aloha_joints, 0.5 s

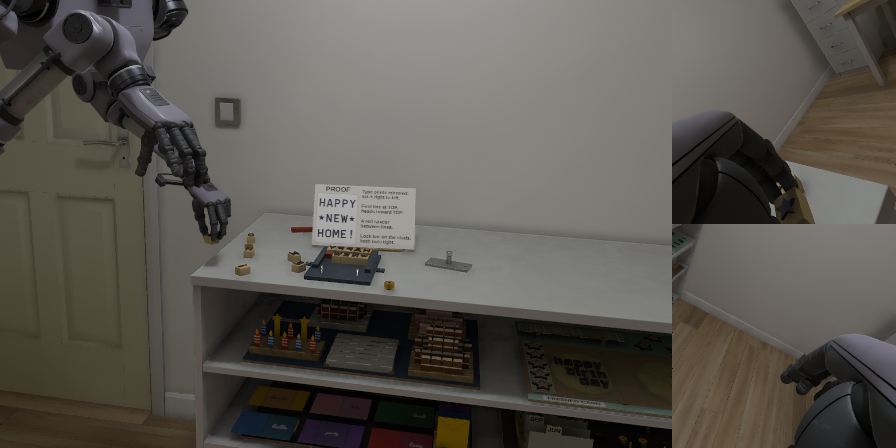R joints 12 36 131 -147 99 -157, 430 -247 345, 0 0 -100, 100 0 0, 96, tips 15 -12 123, 26 105 124, 5 106 125, -16 106 122, -40 102 103. L joints -59 10 127 38 -21 -40, 158 244 81, 21 -8 -97, -91 35 -22, 27, tips 15 -25 125, 22 -67 126, 5 -68 125, -11 -40 60, -27 -38 55. Torso joints 783. Base. Camera 1113 -1100 558, -40 88 -26, 90 43 4
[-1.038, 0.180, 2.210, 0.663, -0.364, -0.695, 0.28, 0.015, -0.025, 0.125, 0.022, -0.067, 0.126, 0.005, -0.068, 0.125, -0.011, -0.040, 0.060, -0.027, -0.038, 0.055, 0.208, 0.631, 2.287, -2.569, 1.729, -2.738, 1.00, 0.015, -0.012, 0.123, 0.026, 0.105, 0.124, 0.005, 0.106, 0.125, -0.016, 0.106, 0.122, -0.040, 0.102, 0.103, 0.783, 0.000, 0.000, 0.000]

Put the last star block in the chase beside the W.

[-1.045, 0.045, 2.439, -0.256, -0.548, 0.367, 0.13, 0.016, -0.035, 0.123, 0.021, -0.061, 0.125, 0.005, -0.064, 0.124, -0.012, -0.042, 0.056, -0.027, -0.040, 0.051, 0.209, 0.631, 2.287, -2.570, 1.729, -2.738, 1.00, 0.015, -0.012, 0.123, 0.026, 0.105, 0.124, 0.005, 0.106, 0.125, -0.016, 0.106, 0.122, -0.040, 0.102, 0.103, 0.783, 0.000, 0.000, 0.000]
